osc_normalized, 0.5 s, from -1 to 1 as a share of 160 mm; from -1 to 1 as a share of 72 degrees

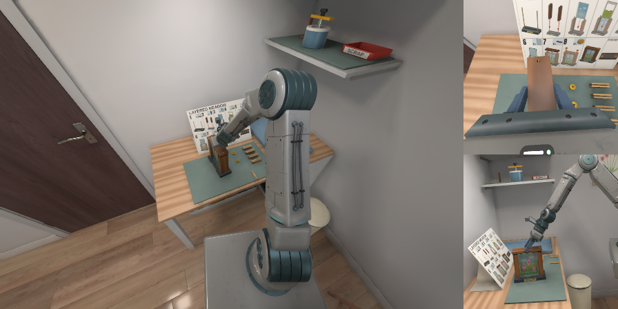R 636 132 207, 57 23 -79, 37 -93 0, 53. Camera 2 139 811, 66 -9 -74, -14 -99 0

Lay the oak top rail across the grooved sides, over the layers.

[0.001, -0.002, -0.059, 0.000, 0.000, 0.000, 0.22]
